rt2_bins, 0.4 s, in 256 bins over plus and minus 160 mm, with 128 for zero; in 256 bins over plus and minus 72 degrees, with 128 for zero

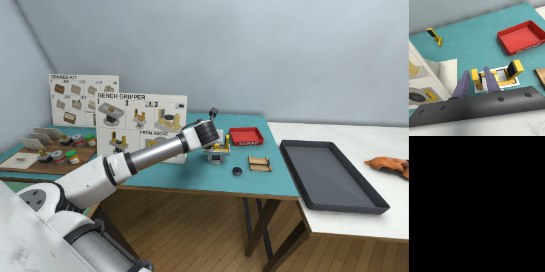R 716 279 979, 70 31 -64, 41 -91 0, 33. Base. Camera 246 42 1388, 70 38 -61, 48 -88 0

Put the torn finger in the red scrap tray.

0 129 128 127 128 128 128 255 128 128 128
